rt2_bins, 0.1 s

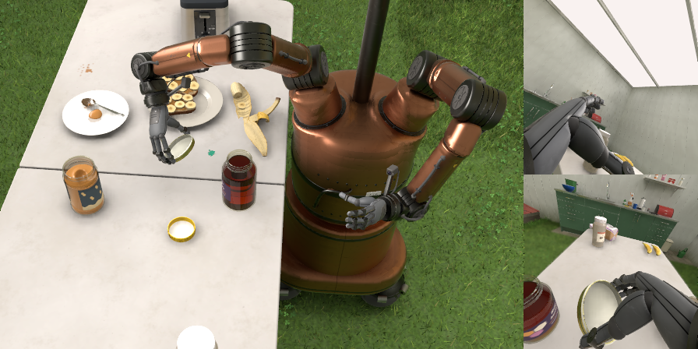R 278 -485 189, 8 54 -84, 95 -30 -10, 81, tips 13 -10 103, 18 85 105, 3 85 105, -10 83 102. L 469 -77 235, 0 -100 9, -86 -4 -51, 81, tips 13 28 92, 18 -107 92, 3 -107 93, -11 -108 90. Camera 1420 -239 1399, -66 -2 -75, -6 100 3

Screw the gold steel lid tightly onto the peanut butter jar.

0 136 140 139 141 130 122 41 128 128 128 128 128 128 128 128 128 128 128 128 123 118 128 120 120 127 0 128 128 128 128 128 128 128 128 128 128 128 128
